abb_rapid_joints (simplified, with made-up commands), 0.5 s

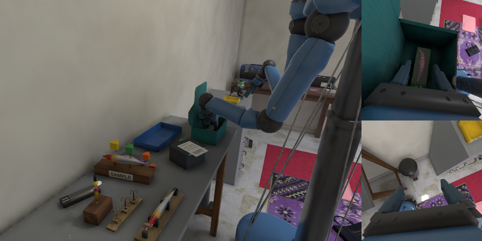R joints 69 -5 127 19 -100 137, 296 -539 993, 41 -21 -89, -35 -94 6, 94. L joints -28 13 85 32 -83 112, 471 -119 892, -6 -58 -82, -99 10 0, 54. Torso joints 757. Base. Camera 290 1066 1402, 27 -89 -38, -95 -30 4
T_ROB_R: MoveAbsJ [69.5,-4.8,126.7,19.2,-99.9,137.3], v10, fine, tool0;
T_ROB_R: g_MoveTo 94.0;
T_ROB_L: MoveAbsJ [-28.2,13.0,84.5,32.2,-83.0,112.1], v10, fine, tool0;
T_ROB_L: g_MoveTo 54.0;
Set_torso [756.5];
Set_base [0.0,0.0,0.0];

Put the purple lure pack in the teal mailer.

T_ROB_R: MoveAbsJ [69.4,-4.9,126.9,19.2,-99.9,137.4], v10, fine, tool0;
T_ROB_L: MoveAbsJ [-22.1,6.4,107.0,31.3,-94.4,122.3], v200, fine, tool0;
T_ROB_L: g_MoveTo 57.0;
Set_base [0.0,-0.1,0.0];
